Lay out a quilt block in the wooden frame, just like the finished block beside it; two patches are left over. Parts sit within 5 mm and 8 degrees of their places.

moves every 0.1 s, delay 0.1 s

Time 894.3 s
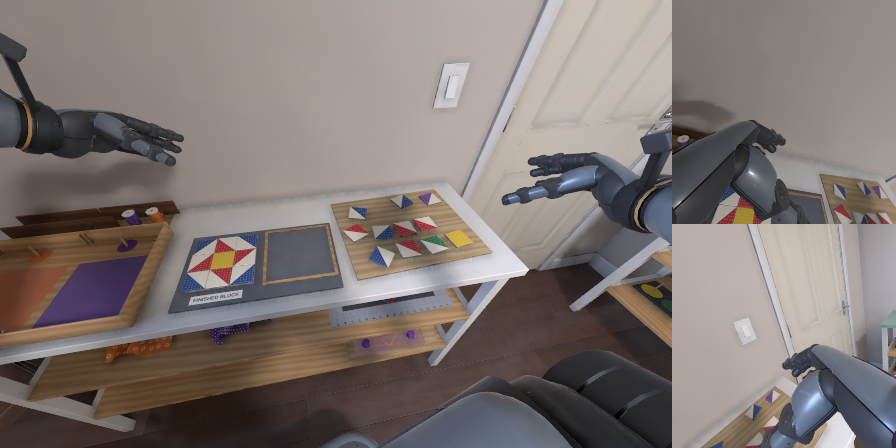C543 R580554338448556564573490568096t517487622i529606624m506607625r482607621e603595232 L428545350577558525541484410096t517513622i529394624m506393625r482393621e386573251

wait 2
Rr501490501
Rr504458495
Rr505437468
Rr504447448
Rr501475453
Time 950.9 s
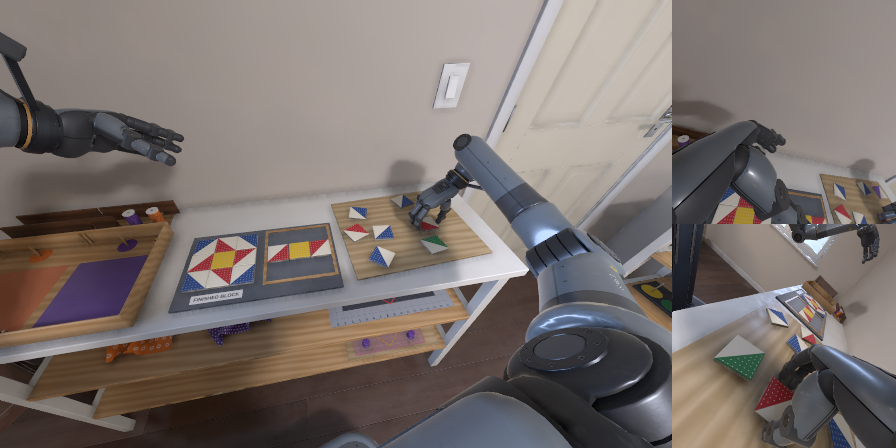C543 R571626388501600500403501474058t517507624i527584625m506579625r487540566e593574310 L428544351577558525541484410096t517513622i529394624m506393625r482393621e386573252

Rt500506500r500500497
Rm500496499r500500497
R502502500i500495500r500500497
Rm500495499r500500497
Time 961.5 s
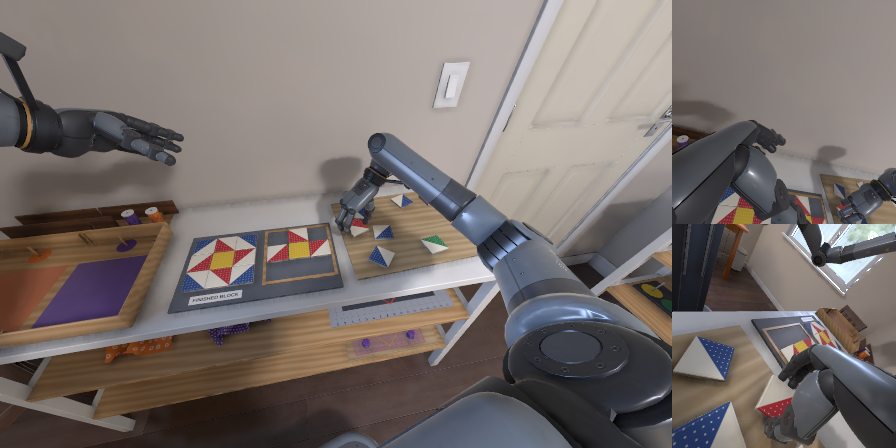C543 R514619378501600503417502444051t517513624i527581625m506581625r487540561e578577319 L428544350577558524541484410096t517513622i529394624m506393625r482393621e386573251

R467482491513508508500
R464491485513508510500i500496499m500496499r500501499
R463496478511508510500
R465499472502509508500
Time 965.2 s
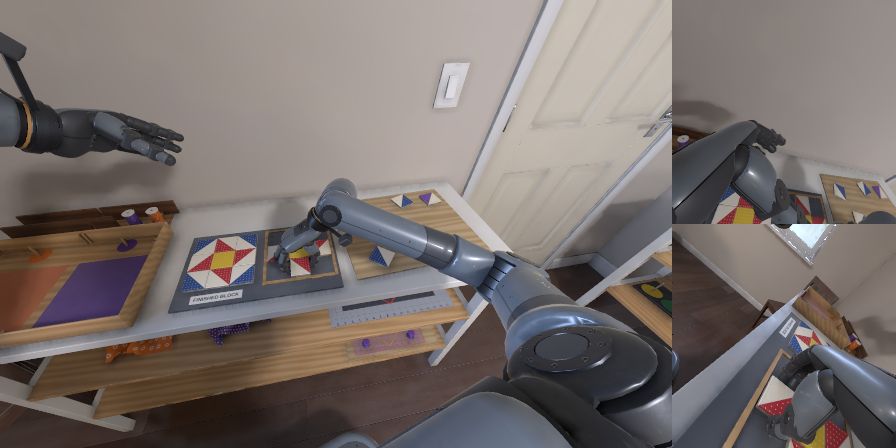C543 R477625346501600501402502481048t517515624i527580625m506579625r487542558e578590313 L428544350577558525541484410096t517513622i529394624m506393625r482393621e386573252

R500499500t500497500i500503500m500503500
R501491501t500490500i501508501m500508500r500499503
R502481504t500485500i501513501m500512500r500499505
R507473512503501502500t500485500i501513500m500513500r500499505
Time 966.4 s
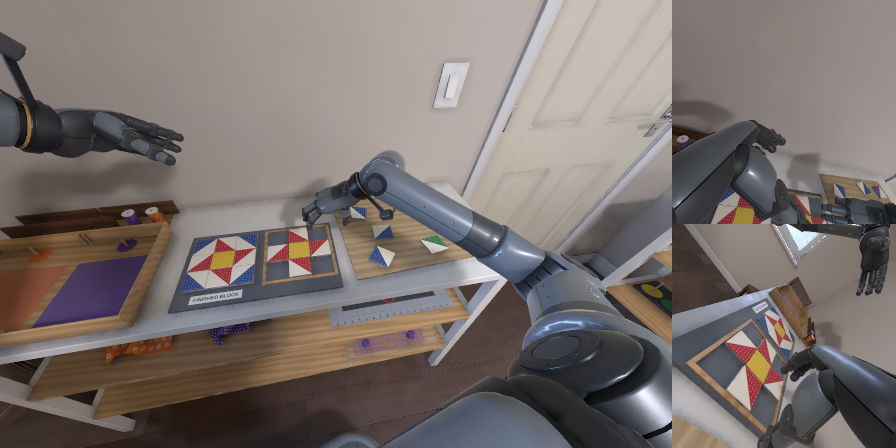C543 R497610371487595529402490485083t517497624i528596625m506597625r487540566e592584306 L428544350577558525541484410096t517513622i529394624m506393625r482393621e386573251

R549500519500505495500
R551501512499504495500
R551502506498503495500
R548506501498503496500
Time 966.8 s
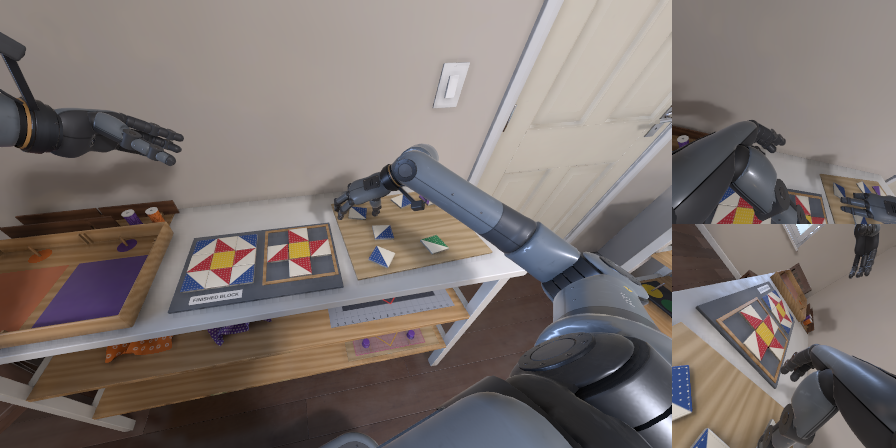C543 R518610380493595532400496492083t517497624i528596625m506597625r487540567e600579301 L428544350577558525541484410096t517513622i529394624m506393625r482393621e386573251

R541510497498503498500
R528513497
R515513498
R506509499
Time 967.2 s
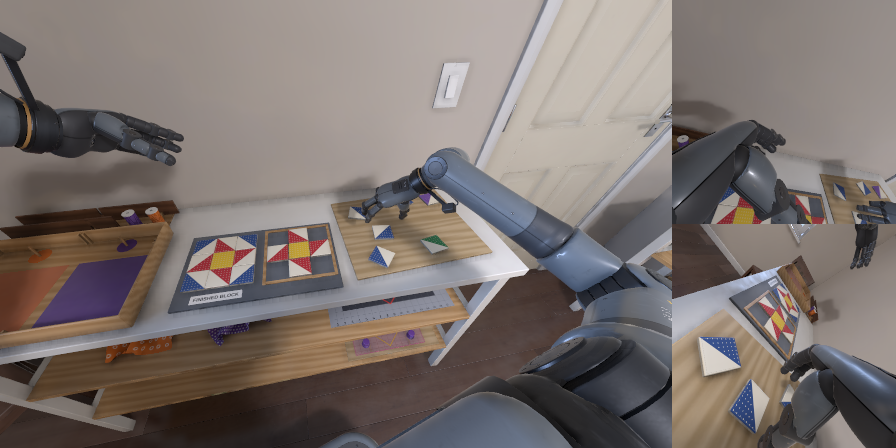C543 R536614379497596529400499495083t517497624i528596625m506597625r487540567e606577294 L428544350577558525541484410096t517513622i529394624m506393625r482393621e386573252

hold
hold
hold
hold
R499505500493500499500t500503500i500496500m500496500
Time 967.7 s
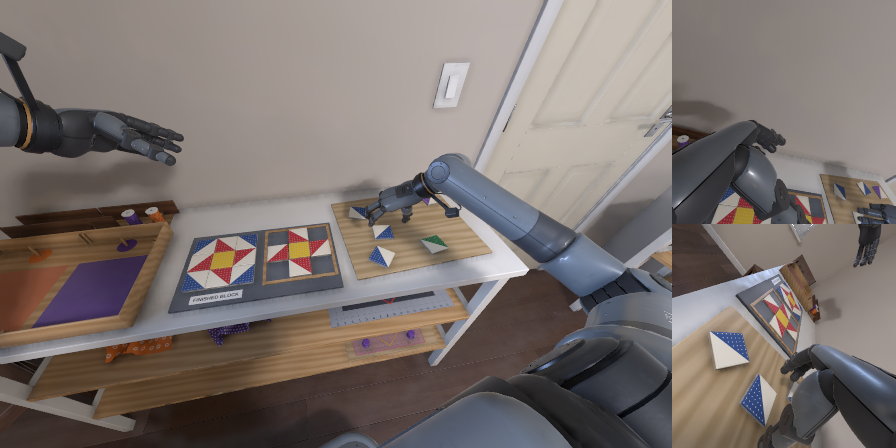C543 R538616379498596529400499495083t517497624i528596625m506597625r487540567e606577293 L428544350577558525541484410096t517513622i529394624m506393625r482393621e386573251

R498510501486500498500
R497512501484500498500t500503500m500496500
R497513500486499498500t500503500i500497500m500496500
R499513500489499499500i500496500m500496500
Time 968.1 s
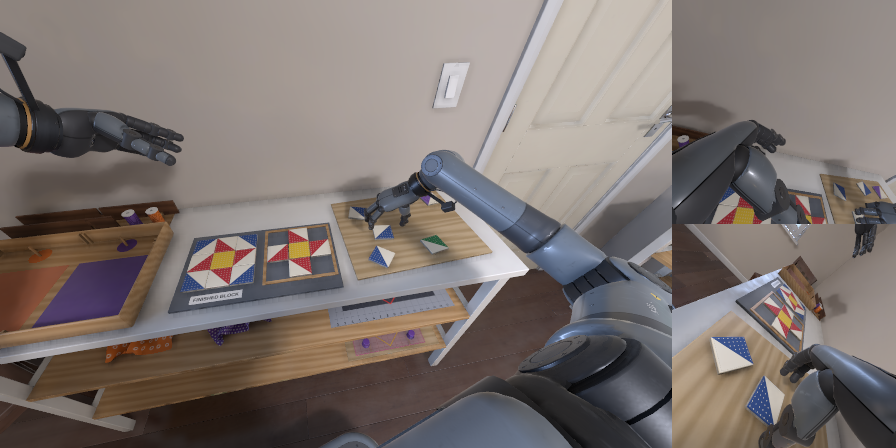C543 R537620378500599513400501495077t517499624i528593625m506593625r487540567e602577299 L428544350577558525541484410096t517513622i529394624m506393625r482393621e386573251

R500514500491500499500t500503500m500495500
R500512500i500497500m500495500
R499507500t500502500i500496500m500495500
R500503500500500500500t500502500m500495500
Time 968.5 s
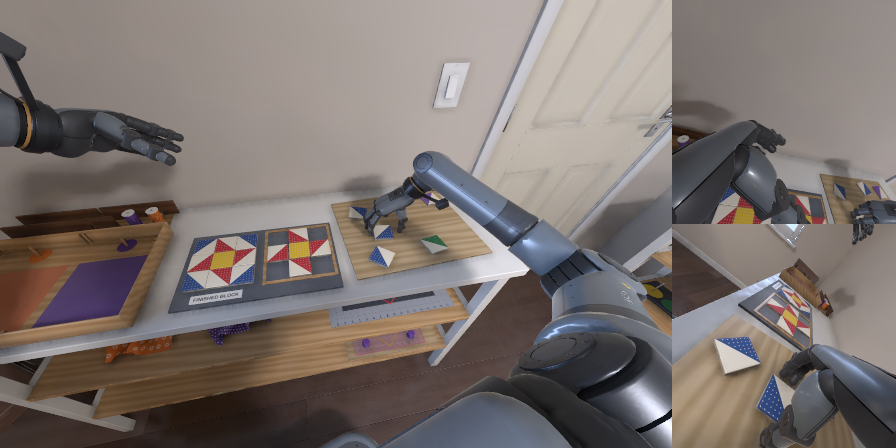C543 R537625378502600500400502494070t517502624i527589625m506588625r487540567e598579303 L428544350577558525541484410096t517513622i529394624m506393625r482393621e386573251

R500501499t500502500i500497500m500495500
Rt500502500i500496500m500495500
Rt500502500i500496500m500495500
Rt500502500i500496500m500494500
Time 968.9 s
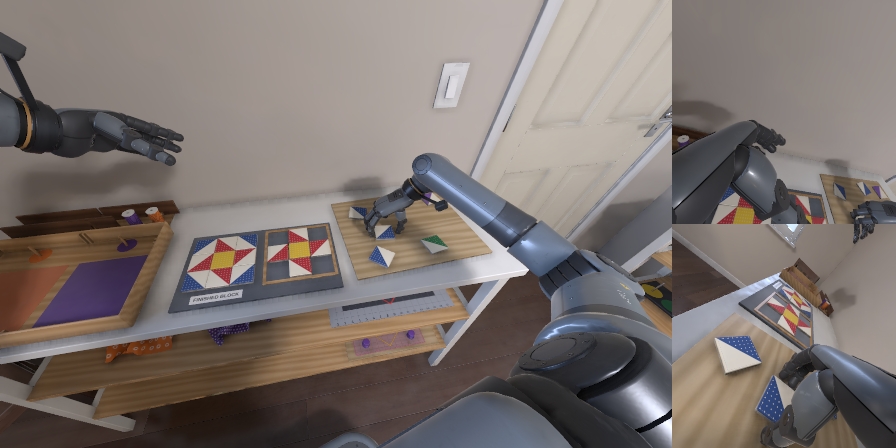C543 R536626378502600500400502494062t517505624i527585625m506582625r487540567e598579303 L428544350577558525541484410096t517513622i529394624m506393625r482393621e386573252

Rt500503500i500496500m500494500
Ri500496500m500494500
Rt500498500i500496500m500499500
Ri500495500
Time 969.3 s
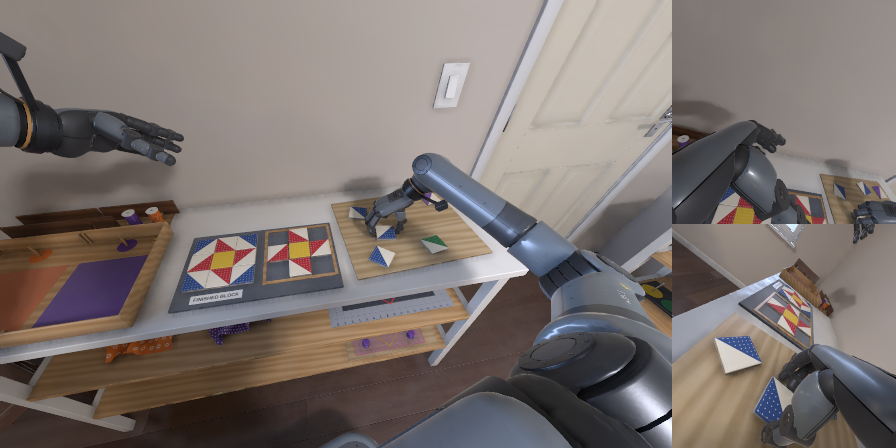C543 R536626378501600500400501494057t517507624i527582625m506577625r487540567e598579303 L428544350577558525541484410096t517513622i529394624m506393625r482393621e386573252

Ri500495499m500500499
Rt500498500i500495500
Ri500495500
Rt500498499i500495500
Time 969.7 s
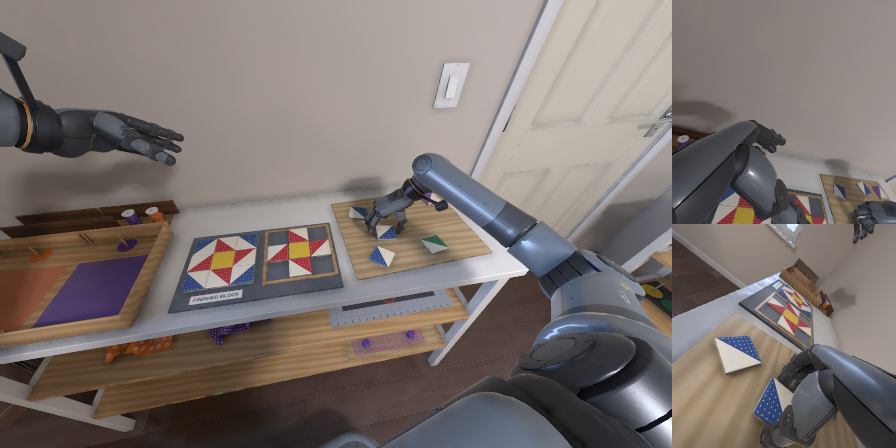C543 R536626378501600500400501495057t517504624i526578625m506577624r487540567e598579303 L428544350577558525541484410096t517513622i529394624m506393625r482393621e386573252

hold
Rt500498500i499494500
hold
hold
Ri499493500
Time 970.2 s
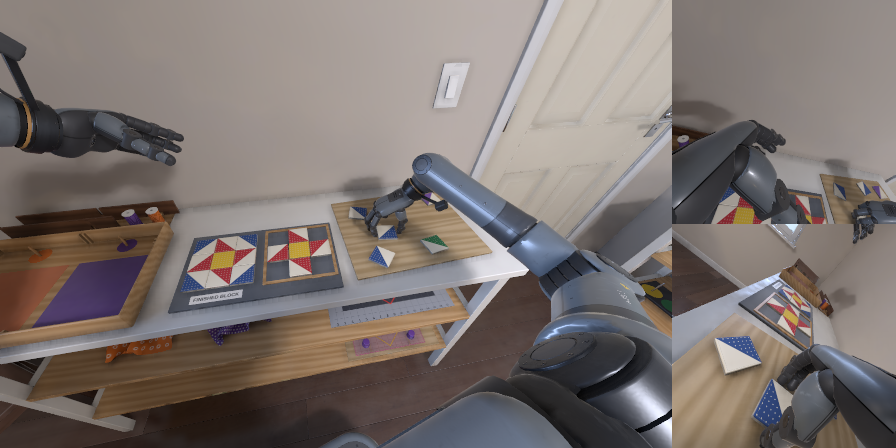C543 R536626378501600500400501495058t517501624i526574625m506577624r487540567e598579303 L428544350577558525541484410096t517513622i529394624m506393625r482393621e386573252

Rt500499499
Ri499492499
Rt500503500i500497499m500499500
Rt500508501i500496498m500497499r500500498
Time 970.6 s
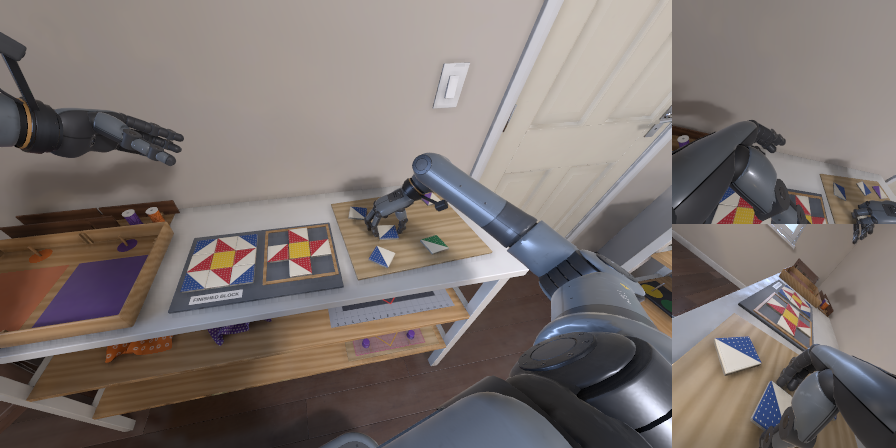C543 R536626378501600500400501495058t517499623i526570625m506577624r487540567e598579303 L428544350577558525541484410096t517513622i529394624m506393625r482393621e386573252

Rt500509501i500497499r500500497
R501501501500500501500t501509501i500495500m500496500
R501501501500500503500t501507500i499494499r500500497
Ri499493499r500500497
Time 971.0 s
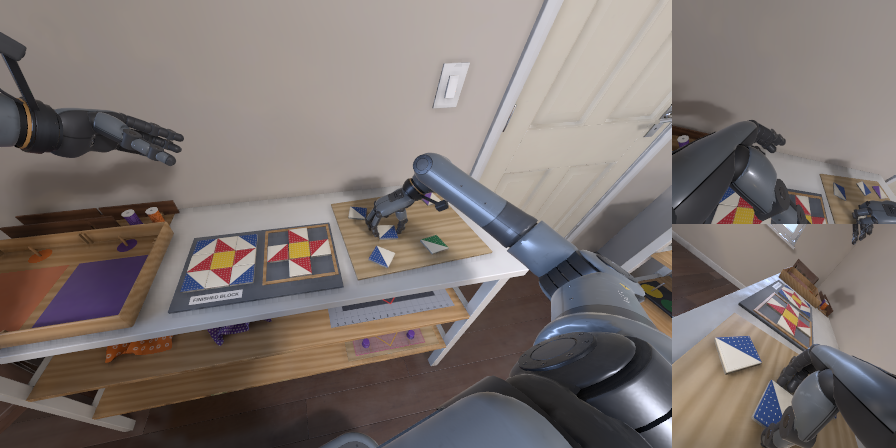C543 R537626378500600500400500495053t516503624i526571625m506573624r487540564e598579303 L428544350577558525541484410096t517513622i529394624m506393625r482393621e386573252

Ri499492499m500498500
R500501500i499493499r500500497
hold
hold
R499492500t501509501i499492499m500498500r500501498
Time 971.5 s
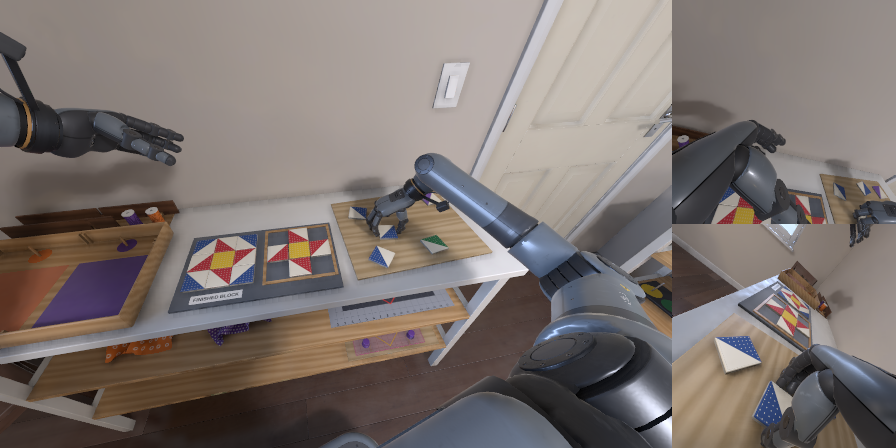C543 R537626378499600500400499495050t517503623i526569625m506571624r487540560e598580303 L428544350577558525541484410096t517513622i529394624m506393625r482393621e386573252

R496481500500501501500
R489471501503506501500
R481469500505512501500
R475474500508514502500e509493493
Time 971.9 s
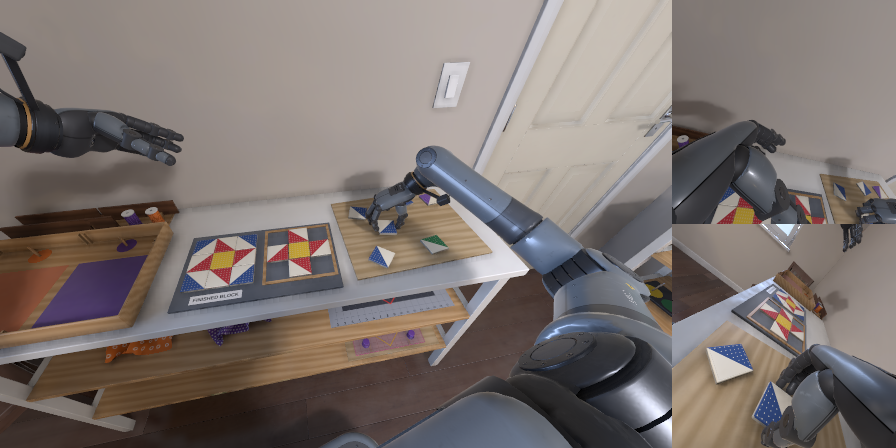C543 R534619378498600502400499499048t517504624i525568626m506570624r487541558e599578302 L428544350577558524541484410096t517513622i529394624m506393625r482393621e386573251

R471482500511515504500
R469489499511514505500
R469493497511514507500
R469497496510514508500
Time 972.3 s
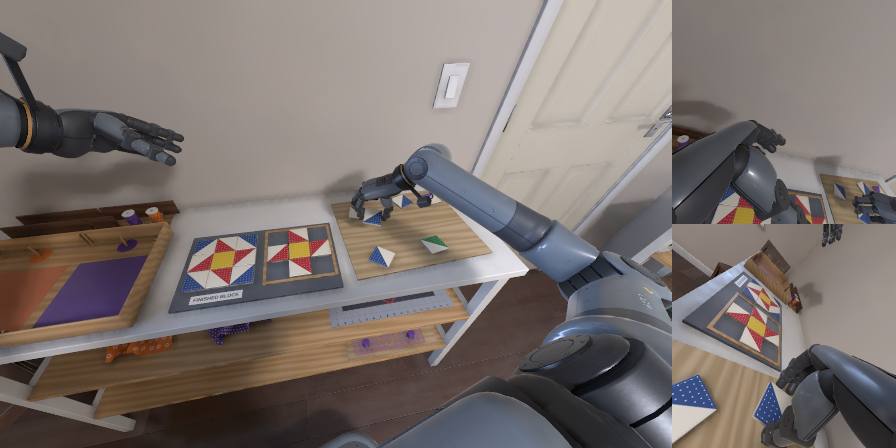C543 R522611379496599517402493520047t517505624i525568626m506569624r487541558e602577300 L428544350577558525541484410096t517513622i529394624m506393625r482393621e386573251

R468500494508515508500
R467501493505515509500
R467501492502516509500
R467501491499516509500
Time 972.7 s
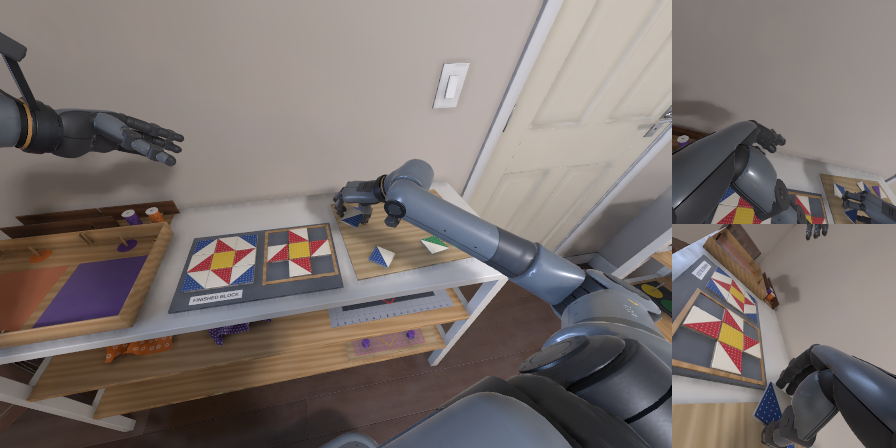C543 R508610377490595530411479540047t517505624i525568625m506569624r487541558e600585296 L428544350577558525541484410096t517513622i529394624m506393625r482393621e386573251

R467501490497516509500
R468502488496517509500
R469501486496517508500
R470500484495516508500
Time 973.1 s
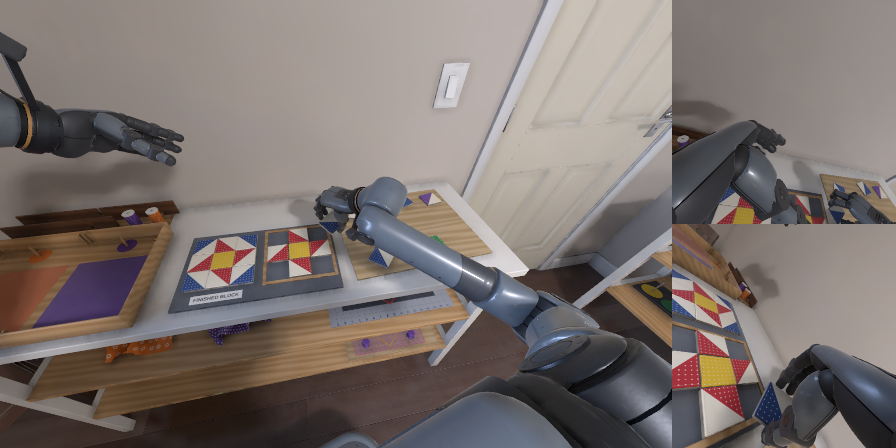C543 R493610373485594529428470562047t517505624i525567625m506569624r487541558e588599295 L428545350577558525541484410096t517513622i529394624m506393625r482393621e386573251

R471500483494516508500
R474501483492515509500
R476501482490513509500
R478502482488512508500t500507500r500501500
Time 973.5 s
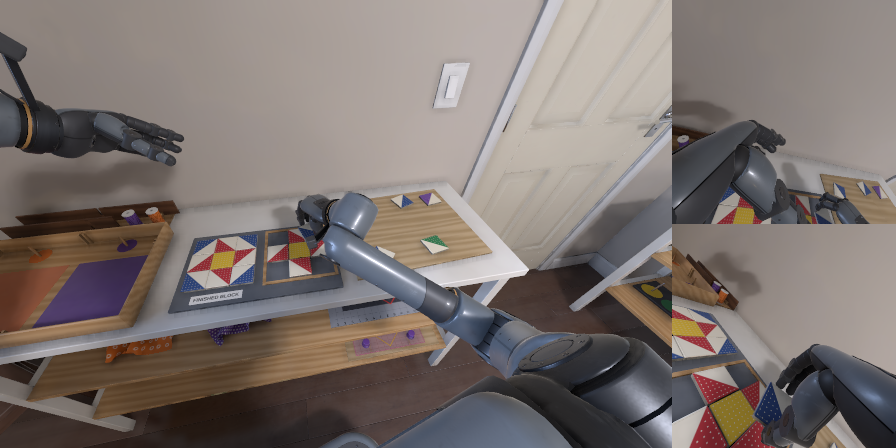C543 R480610365480595525449468580047t517505624i525567625m506569624r487541558e574609293 L428545350577558525541484410096t517513622i529394624m506393625r482393621e386573251

R479502481487511508500
R479503480487511507500
R479506478487511506500
R480510477488511505500
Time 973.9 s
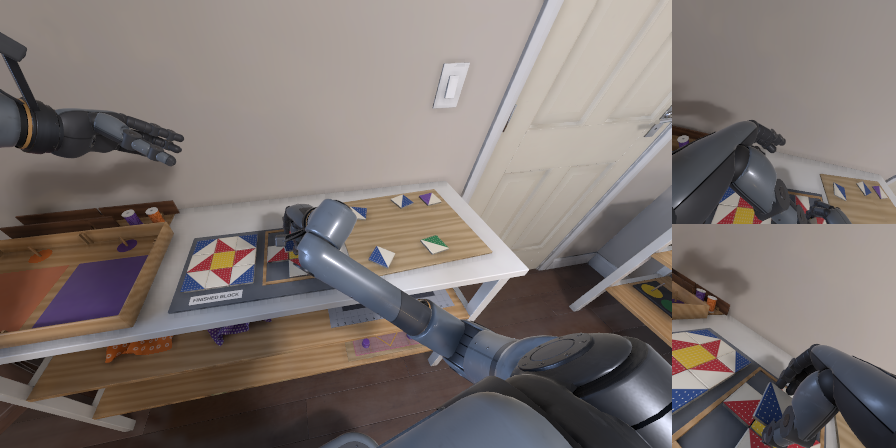C543 R470610356472595512468479592046t516506624i525567625m506569624r487542558e561615291 L428545350577558525541484410096t517513622i529394624m506393625r482393621e386573251

R482514478489510504500
R488516484492508503500
R494516491496505501500
R498509496
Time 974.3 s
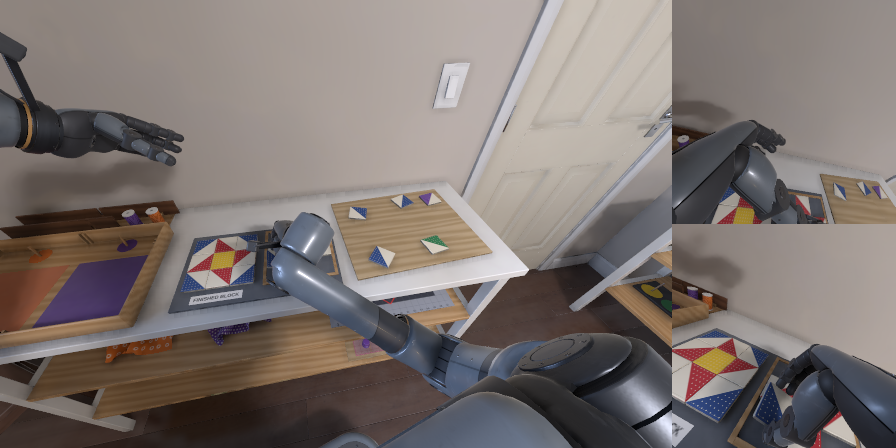C543 R463616347467594501484493598046t516506624i525567625m506569624r487542558e552618286 L428545350577558525541484410096t517513622i529394624m506393625r482393621e386573251

R499503499
R500501500500500500500
hold
hold
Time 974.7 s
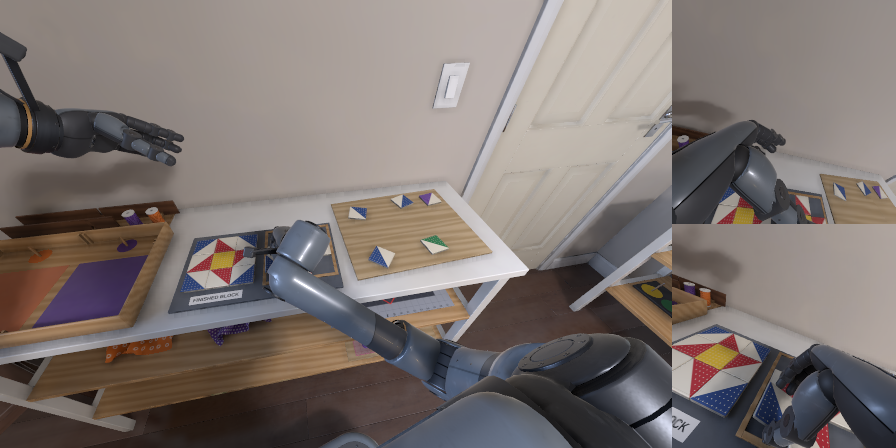C543 R462618346467594501485494599046t516506624i525567625m506569624r487542558e552619285 L428545350577558525541484410096t517513622i529394624m506393625r482393621e386573251

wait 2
R500503500500501500500
R499507500500502500500
R500508500
R501505500
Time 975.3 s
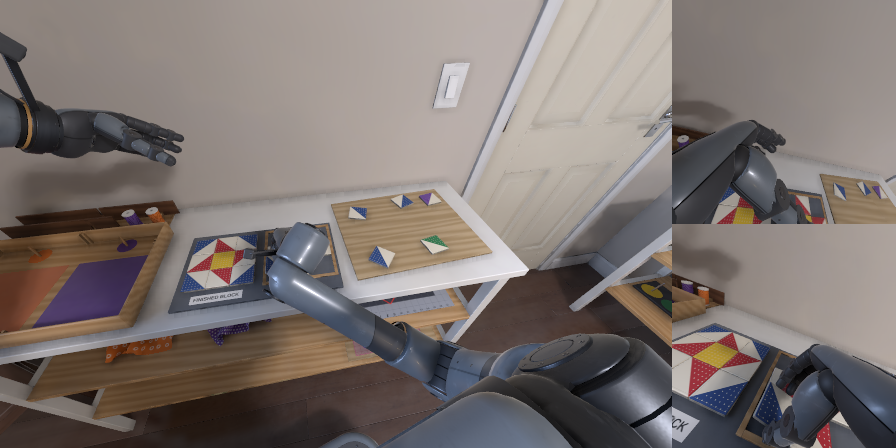C543 R462620346467594502487494599046t516506624i525567625m506569624r487542558e552619284 L428545350577558525541484410096t517513622i529394624m506393625r482393621e386573251

R502503501
R502501501
R502500500
hold
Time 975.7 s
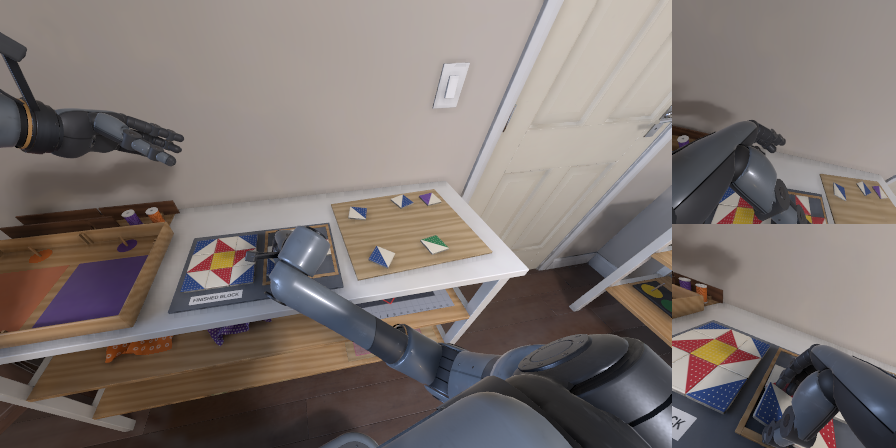C543 R463621346467594502487494599046t516506624i525567625m506569624r487542558e553619283 L428545350577558525541484410096t517513622i529394624m506393625r482393621e386573251

hold
hold
hold
hold
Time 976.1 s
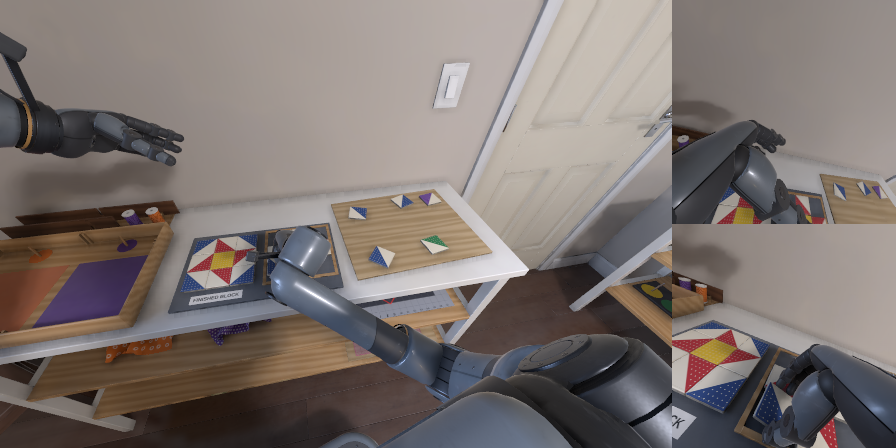C543 R463621346467594502487494599046t516506624i525567625m506569624r487542558e553619283 L428545350577558525541484410096t517513622i529394624m506393625r482393621e386573251

Rt502507500
R500500500t501504500i500496499
Rt500501500i500499500
R500501500t500499500i500501500m500501500
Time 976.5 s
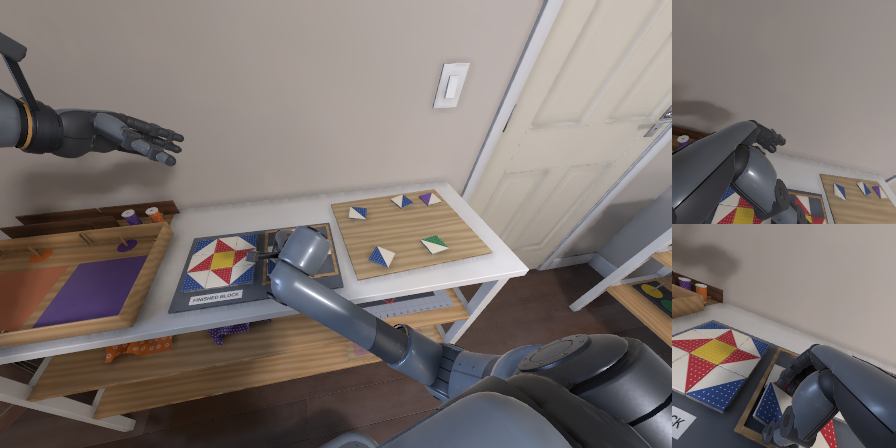C543 R463621346467594502487494599046t516506624i525568625m506569624r487542558e553619283 L428545350577558525541484410096t517513622i529394624m506393625r482393621e386573251

Rt500498500i500502500m500502500
Rt500498500i500502500m500503500
Rt500497500i500502500m500503500
R501496500t500493500i501509499m500511500r500499503
